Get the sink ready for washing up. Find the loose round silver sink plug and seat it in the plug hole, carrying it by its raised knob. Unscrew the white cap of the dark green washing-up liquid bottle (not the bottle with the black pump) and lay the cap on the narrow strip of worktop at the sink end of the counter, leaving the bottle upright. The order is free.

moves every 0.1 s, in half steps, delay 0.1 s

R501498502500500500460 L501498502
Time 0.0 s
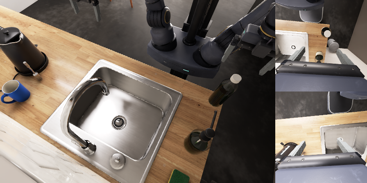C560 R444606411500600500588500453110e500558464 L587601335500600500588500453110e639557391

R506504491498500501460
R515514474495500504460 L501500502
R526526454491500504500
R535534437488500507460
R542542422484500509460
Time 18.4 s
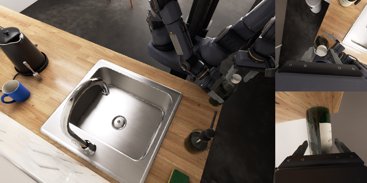C560 R603655338573526437565500576094e522575399 L599629342500600500401500514058e648558402

hold
L500498503500500500460
L500500503500500500465
R498500501500500500493
hold
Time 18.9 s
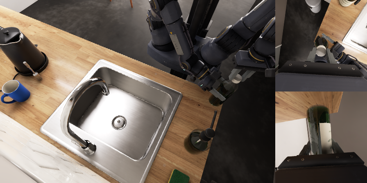C560 R603655338573526437565500576063e523575399 L599629341500600500401500514034e648558402

L500500503500492500500
L500500503500474500500
L500500503500448500500
L501500504500420500500
L501498504500398500500
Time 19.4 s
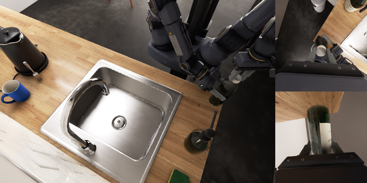C560 R603655338574526438564500577063e522576399 L599629341500600500402500483034e647558402

L501498504500388500500
L500498503500386500500
L500498503500386500500
L500498503500384500500
L500498503499386498500
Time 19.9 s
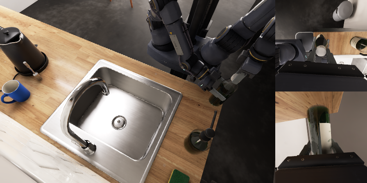C560 R603655338574526437565500576063e522575399 L599628342499600500453500412034e647558402

L501498502499384498500
L501498502500384500500
L502498503500384500500
L501498504499386498500
L501498504500386497500
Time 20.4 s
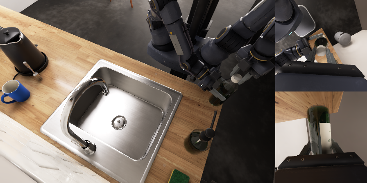C560 R603655338574526437565500576063e522575399 L599628341499600500551501414034e647558403

L500498503502386499500
L501498502502386499500
L502498503500384497500
L501496504499386498500
L501496504499384498500
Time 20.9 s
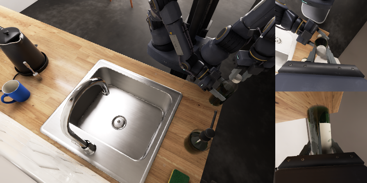C560 R603655338574526437565500576063e522575399 L599628341499600500600501510034e647558403

L501496504502386499500
L501496504502384499500
L501494504502386499500
L501494504502388499500
L500494503502384499500
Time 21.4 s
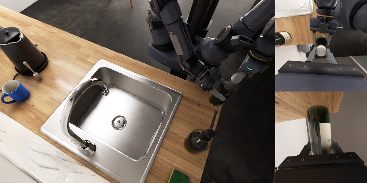C560 R603655338574526437565500576063e522575399 L599628341499600500553501585034e647558403

L500492503502386499500
L501492504502392499500
R498500504 L498494504500410500500
L500496503499436498500
L500498503499466498500
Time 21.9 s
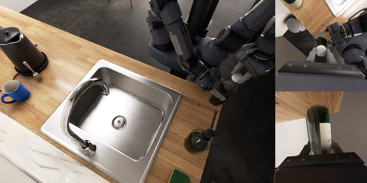C560 R603655338573526437565500576063e522575399 L599627342500600500466500594034e646558403

L500498503500488500500
hold
hold
R500500503500500500537 L500492503
L500484503
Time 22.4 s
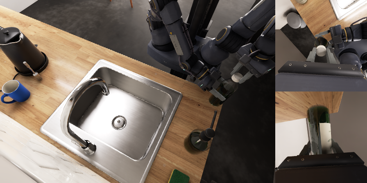C560 R603655338573526437565500576063e522575399 L599627342500600500457500590034e646558403

L500480503
L500478503
L496466501500502500500
R500496503 L486456498500504500500
L457466489500514500500
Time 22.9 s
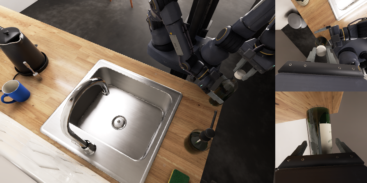C560 R603655338573526437565500576100e522576399 L599620341500600500457500591034e646558404

R498496504 L426482480500524500500
R488496511 L408500473499530498500
R478492521e491484519 L405512473499532498500
R465486533e481478529 L416536477498528501500
R453480544e466474538 L431558481500524503500
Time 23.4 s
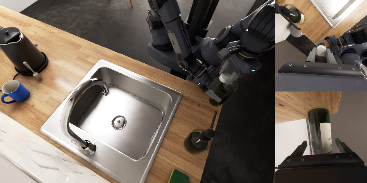C560 R600654341573526437565500576100e521574401 L579619335501600500479500598034e639558387

R440476554 L449580488498518501500
R433474561 L467592492498510501500
R435474563 L486596498498504501500
R433472564 L496600501
R432472563 L501600502
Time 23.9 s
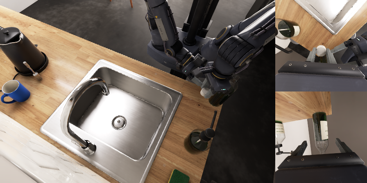C560 R584648355573526437565500576100e510567414 L569641331500600500490500600034e632561375

R432470563 L501600502
R442474553 L500596503e484520457
R455480543 L500588503
R465486530 L501576502
R477490522 L501558502
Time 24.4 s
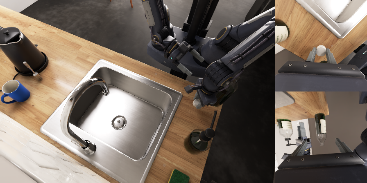C560 R568642368573526437565500576100e499561435 L569667331500600500490500600034e628566365

R488494514 L501546502
R496496505 L501534502
L501524502
L501516502
L501508502
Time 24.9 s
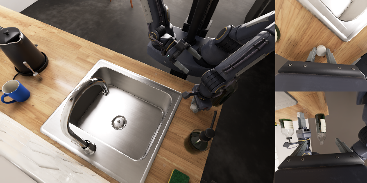C560 R566641370573526437565500576100e498560441 L570677331500600500490500600034e624569360

L501504502
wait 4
R503498500
hold
hold
R501500502
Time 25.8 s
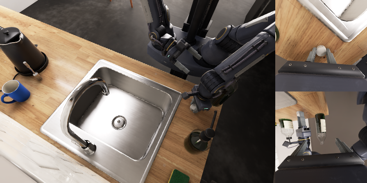C560 R566641370573526437565500576100e498560441 L569678331500600499490501600034e623569359

hold
L501498502
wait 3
L500498503500500500522
hold
hold
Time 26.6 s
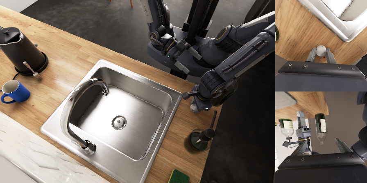C560 R566641370573526437565500576100e498560440 L569677331500600500490500600034e624569359

L501500502
hold
hold
L501498502
L500482503
L498462501
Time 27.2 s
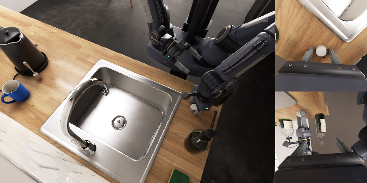C560 R566641370573526437565500576100e498560440 L570678331500600500490500600056e624569359

L498436501
L501420502
L500404503
L500396503
L500392503
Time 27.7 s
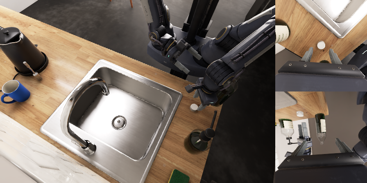C560 R566641370573526437565500576100e498560440 L569658331500600499490500600056e629563370

L501394502499502498500
L500404500
L501420502500500500500
L501440502
L500456503
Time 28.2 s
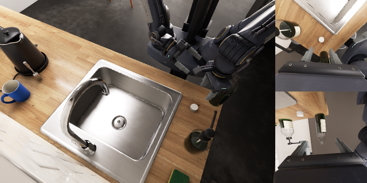C560 R566641370573526437565500576100e498560440 L569636331500600499491501600056e632561376

L500478503
L501492502
L501498502
hold
hold
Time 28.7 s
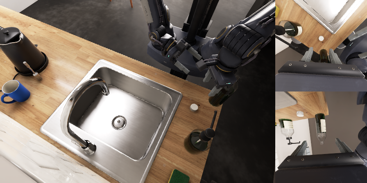C560 R566641370573526437565500576100e498560440 L569630331500600499491501600056e632560377

hold
hold
hold
hold
hold
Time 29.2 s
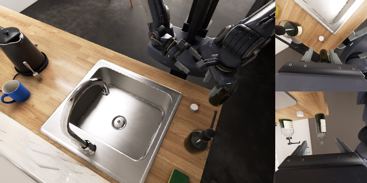C560 R566641370573526437565500576100e498560440 L569630331500600499491501600056e632560377

done
